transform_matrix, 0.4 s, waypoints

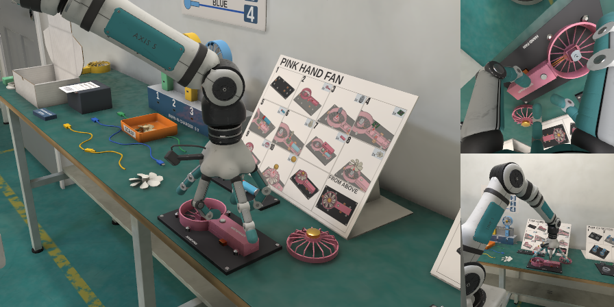R 543 -248 62, 4 -2 -100, 100 6 4, 46, tips 0 -31 132, 113 -37 129, 19 25 132, -18 25 133, -113 -37 129. Base. Camera 83 -938 545, 51 76 -40, 83 -56 0
matrix: -0.057 0.997 0.045 0.543 0.998 0.058 -0.024 -0.248 -0.026 0.043 -0.999 0.062; gripper: 0.046; thumb: 0.000 -0.031 0.132; index: 0.113 -0.037 0.129; middle: 0.019 0.025 0.132; ring: -0.018 0.025 0.133; little: -0.113 -0.037 0.129
base: 0.000 0.000 0.000

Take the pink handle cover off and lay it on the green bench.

matrix: -0.057 0.998 0.002 0.540 0.998 0.057 -0.006 -0.264 -0.006 0.002 -1.000 0.058; thumb: 0.000 -0.030 0.132; index: 0.113 -0.036 0.129; ring: -0.018 0.024 0.132; little: -0.114 -0.036 0.128
